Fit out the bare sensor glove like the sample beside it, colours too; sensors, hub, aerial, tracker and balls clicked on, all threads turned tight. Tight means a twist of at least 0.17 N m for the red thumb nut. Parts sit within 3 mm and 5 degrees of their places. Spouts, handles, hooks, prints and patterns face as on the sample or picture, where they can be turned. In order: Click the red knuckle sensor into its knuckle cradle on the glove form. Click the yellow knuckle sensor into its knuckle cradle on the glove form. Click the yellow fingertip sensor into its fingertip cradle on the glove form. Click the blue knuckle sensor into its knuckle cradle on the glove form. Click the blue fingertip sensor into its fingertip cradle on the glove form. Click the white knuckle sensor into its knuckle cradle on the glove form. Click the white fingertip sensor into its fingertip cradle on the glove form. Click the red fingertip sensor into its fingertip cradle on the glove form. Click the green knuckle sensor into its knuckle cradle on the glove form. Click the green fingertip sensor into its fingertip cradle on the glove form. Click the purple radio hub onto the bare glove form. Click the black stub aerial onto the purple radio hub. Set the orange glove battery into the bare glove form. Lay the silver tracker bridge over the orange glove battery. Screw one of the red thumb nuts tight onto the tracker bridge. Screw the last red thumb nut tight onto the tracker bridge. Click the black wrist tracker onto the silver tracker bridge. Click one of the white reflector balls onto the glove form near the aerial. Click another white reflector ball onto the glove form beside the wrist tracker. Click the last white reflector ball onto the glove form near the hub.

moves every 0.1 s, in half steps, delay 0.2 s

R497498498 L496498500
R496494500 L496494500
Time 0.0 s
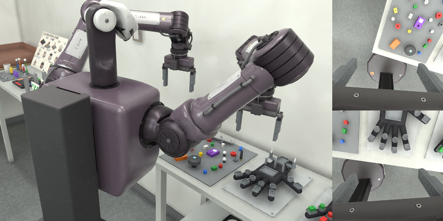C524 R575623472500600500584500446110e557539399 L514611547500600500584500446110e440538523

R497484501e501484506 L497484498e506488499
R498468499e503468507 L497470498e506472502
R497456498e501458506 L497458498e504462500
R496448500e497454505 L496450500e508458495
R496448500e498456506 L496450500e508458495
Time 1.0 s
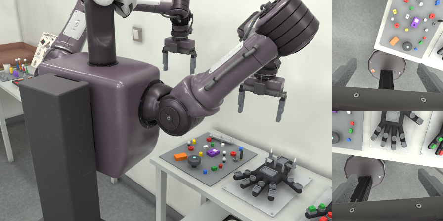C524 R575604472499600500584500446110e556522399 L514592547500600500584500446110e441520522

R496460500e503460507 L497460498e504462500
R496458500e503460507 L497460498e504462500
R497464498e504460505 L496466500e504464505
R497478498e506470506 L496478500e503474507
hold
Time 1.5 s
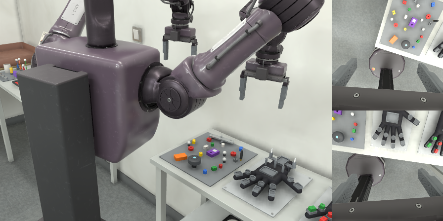C524 R575593472500600500584500446110e557511399 L514581547500600500584500446110e441509523

hold
R497496501
hold
hold
B501501500
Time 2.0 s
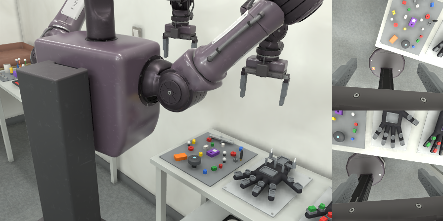C524 R575593472499600500584500446110e557509399 L514581547500600500584500446110e441507523

B507508501
B516519503
B524530505
B531538507
B536543507
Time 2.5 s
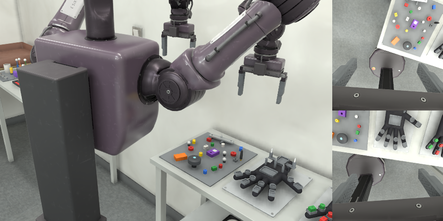C524 R572593481499600500584501446110e554509410 L511580555499600501585501447110e437507532

B537545507
B535543507
B530537506
L500494486 B523528504
B515518503
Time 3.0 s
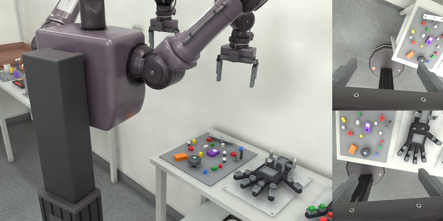C524 R561592515500600499586500449110e545509440 L497581588500600500586500449110e425507560

hold
hold
hold
hold
hold
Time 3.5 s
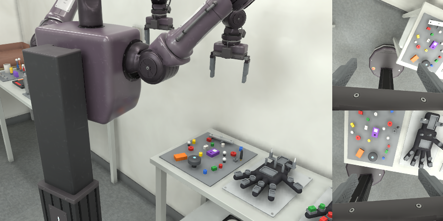C524 R559592520500600500586500449110e544509446 L495580592500600500586500449110e422507566

hold
hold
hold
hold
hold
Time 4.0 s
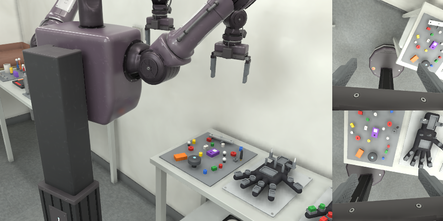C524 R559592521500600500586500449110e544509447 L495581594500600500586500450110e422507566

hold
R498498499
R501498498501502498500
R508498491503506499500
R515500484503508499500
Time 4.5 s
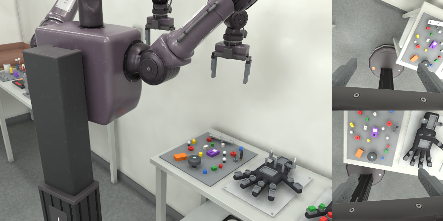C524 R559592520500600500586500449110e544509446 L495581593500600500586500449110e422507566

R521500478506510499500e499506483
R526502474506512499500e499510476
R527504470507514500500e501516472
R528508468507516500500e503520466
R530514465507518500500e504524464
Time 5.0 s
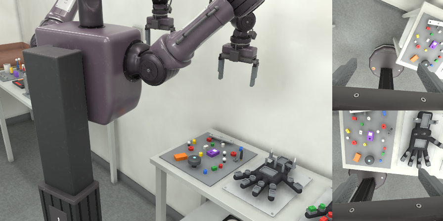C524 R566593514500600505580503440110e544513438 L495580593500600500586500449110e422507566

R529520462508518503500e505530463
R527524462509518504500
R522532462509518504500
R516540465508516505500e509548463
R510544470507516507500e513552468
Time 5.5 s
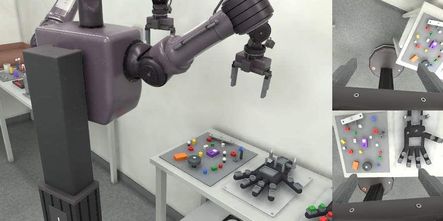C524 R575600504498599514568511428110e545522426 L495580593500600500586500449110e422507566

R502550478506514509500e515556474
R494558484506510509500e517562478
R487562491506506509500e519566481
R480562501505504510500e523566491
R473564509503502509500e525568502 L496500500
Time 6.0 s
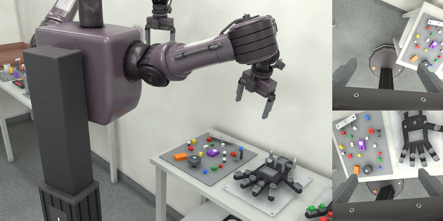C524 R575616499492597521558522422110e548538418 L495580593500600500586500450110e422507566

R468562517502498508500e526564507
R463558524500494507500e529562514
R459556526500490504500e528556523
R458550528498488503500e529544526
R458546528496488502500e530540534
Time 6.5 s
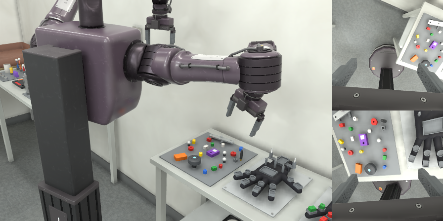C524 R567633505483596522559528424110e554555420 L495581593500600500586500449110e422507566

R463540528496486500500e530534538
R467534526495484497500e528526542
R469530523494482494500
R474526519495482492500
R480522513494484491500e518512538
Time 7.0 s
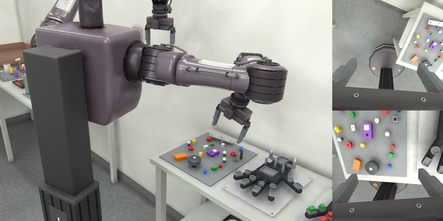C524 R557644512482597515570524433110e561563430 L495581593500600500586500449110e422507566

R486518510492484490500e520510539
R492514509493486488500e517492540 Le506502502
R497510505493488488500e515484536 Le507506500
R501506503493486486500e515484536
R503506499493486486500
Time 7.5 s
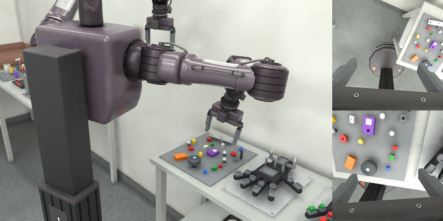C524 R555649515488599507580514442110e565564439 L495581593500600500586500449110e422507567

R504504498493490488500e509486527 Le507504500
R505502496495494492500
R506500499497494493500
R502502497497496493500e505490518 Le507504500
R501498498498498496500
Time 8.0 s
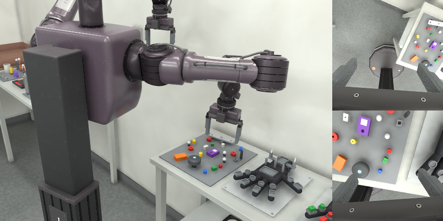C524 R557651515498600501586502449110e567561444 L495581593500600500586500450110e422507567

R500496500
hold
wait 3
R496498500
R494496498
hold
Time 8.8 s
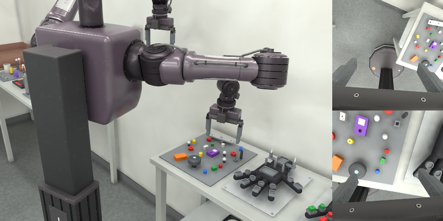C524 R557651515499600500587501450110e567560446 L495581593500600500586500449110e422507567

hold
hold
R502508511499500497460 L477508502500498500500
R508520522499500497460 L458516506501496498500
R505542518500498500460 L443524511499494497500e449504524
R502560511 L434528514498494499500
